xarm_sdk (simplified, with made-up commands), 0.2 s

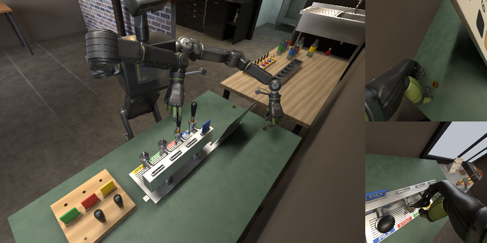R 374 -8 1067, 0 0 -100, 79 -62 0, 31, tips 16 24 124, 24 70 125, 6 70 125, -10 40 65, -21 39 58. L 500 543 851, 1 -1 -100, -88 47 -1, 19, tips 17 -24 107, 17 -70 108, 6 -44 74, -10 -40 66, -21 -39 60. Base. Camera 878 -324 1590, -60 41 -69, 53 85 3
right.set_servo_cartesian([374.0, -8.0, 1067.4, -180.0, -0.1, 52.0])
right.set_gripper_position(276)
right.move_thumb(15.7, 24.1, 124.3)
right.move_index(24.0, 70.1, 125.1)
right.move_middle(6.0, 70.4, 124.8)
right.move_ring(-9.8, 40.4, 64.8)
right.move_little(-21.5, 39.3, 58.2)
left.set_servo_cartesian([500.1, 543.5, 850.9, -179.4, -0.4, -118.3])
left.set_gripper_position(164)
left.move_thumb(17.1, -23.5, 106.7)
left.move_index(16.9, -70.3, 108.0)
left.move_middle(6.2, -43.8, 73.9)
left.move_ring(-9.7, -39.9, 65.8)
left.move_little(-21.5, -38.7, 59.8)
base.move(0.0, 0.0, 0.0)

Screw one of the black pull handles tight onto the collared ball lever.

right.set_servo_cartesian([374.4, -8.1, 1067.5, -179.6, -0.4, 79.5])
right.set_gripper_position(209)
right.move_thumb(15.2, 28.9, 124.3)
right.move_index(24.0, 66.5, 125.1)
right.move_middle(6.0, 67.2, 124.8)
right.move_ring(-9.9, 40.7, 66.1)
right.move_little(-21.1, 39.3, 59.8)
left.set_servo_cartesian([500.9, 543.0, 850.6, -179.4, -0.4, -118.3])
left.set_gripper_position(165)
left.move_thumb(17.1, -23.3, 106.7)
left.move_index(17.5, -69.5, 108.2)
left.move_middle(6.2, -43.8, 74.0)
left.move_ring(-9.7, -40.1, 65.6)
left.move_little(-21.3, -38.6, 59.8)
base.move(0.1, 0.0, 0.0)
